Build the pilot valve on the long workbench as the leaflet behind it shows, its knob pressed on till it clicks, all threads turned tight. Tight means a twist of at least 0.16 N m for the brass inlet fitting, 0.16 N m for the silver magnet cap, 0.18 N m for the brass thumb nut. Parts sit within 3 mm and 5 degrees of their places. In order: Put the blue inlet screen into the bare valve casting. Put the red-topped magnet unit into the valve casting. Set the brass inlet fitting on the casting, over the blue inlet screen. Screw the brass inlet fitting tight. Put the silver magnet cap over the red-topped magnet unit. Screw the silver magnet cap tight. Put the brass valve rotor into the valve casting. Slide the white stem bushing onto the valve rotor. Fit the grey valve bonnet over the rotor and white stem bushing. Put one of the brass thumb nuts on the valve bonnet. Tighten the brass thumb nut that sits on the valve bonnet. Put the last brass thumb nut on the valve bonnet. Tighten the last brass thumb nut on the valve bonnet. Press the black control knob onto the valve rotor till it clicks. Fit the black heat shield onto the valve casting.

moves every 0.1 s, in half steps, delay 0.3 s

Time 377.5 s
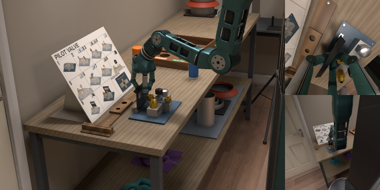C523 R494678661495600502592505461005t500488652i509505652m491505652e565629613

Rt500498500i502501500m498501500
Rt500498500i502501500m498501500
hold
hold
hold
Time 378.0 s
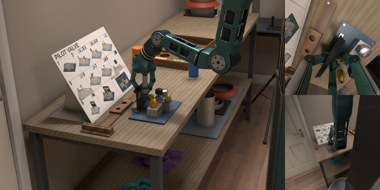C523 R494678661495600502592505461011t500486652i512507652m488507652e565629613

hold
Rt500494500i505503500m495503500
Rt500489500i510506500m490506500
Rt500484500i514508500m486508500
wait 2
Rt500498500
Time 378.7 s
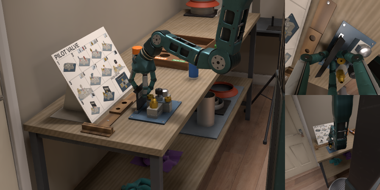C523 R494678661495600502592505461029t500477652i519511652m481511652e565629613

R498496502
R494492501
R494482503
R496472502
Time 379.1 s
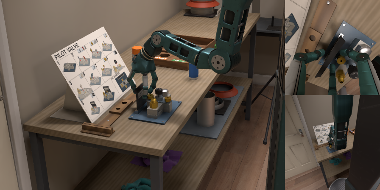C523 R494678661495600502592505461048t500468652i528516652m472516652e565629613

R498452500
R500430498
R495418487502494504500
R487420470501484510500
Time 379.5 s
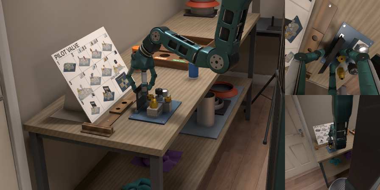C523 R493674661495600502592505461048t500467652i528516652m472516652e564629614

R481434454502476514500
R476454443504470517500
R475468437504468517500
R473472437506468519500
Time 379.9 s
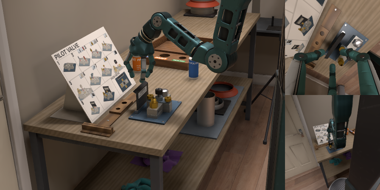C523 R492660659492600503594509466048t500467652i528516652m472516652e562628615

R475474437508468519500
R473474437508468519500
R473474437508468519500
R473472437510468521500
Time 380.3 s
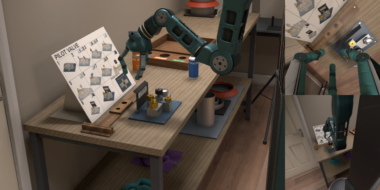C523 R485651645477597504597523490048t500467652i528516652m472516652e565629612

R475474437512470519500
R475474437512470519500
R473474437514470520500
R473474437514470520500
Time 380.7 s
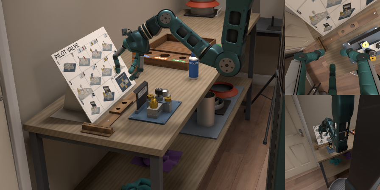C523 R480645632463593504592536514048t500467652i528516652m472516652e569629608

R476478443514474518500
R481482456511480513500
R487488472507486509500
R493492487
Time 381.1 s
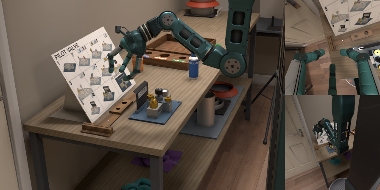C523 R474640619451587504582545536048t500467652i528516652m472516652e572630607

hold
hold
hold
hold
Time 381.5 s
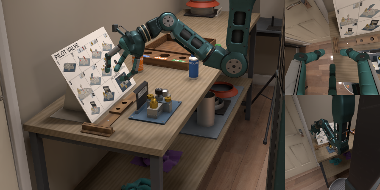C523 R471637614446584504576547545048t500467652i528516652m472516652e572630607

hold
hold
hold
hold
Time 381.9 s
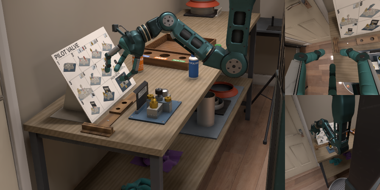C523 R471637614446584504576547545048t500467652i528516652m472516652e572630607

hold
hold
hold
hold
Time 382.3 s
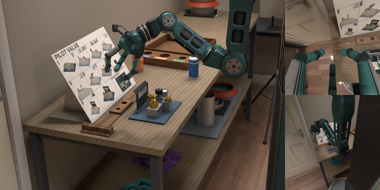C523 R471637614446584504576547545048t500467652i528516652m472516652e572630607

done
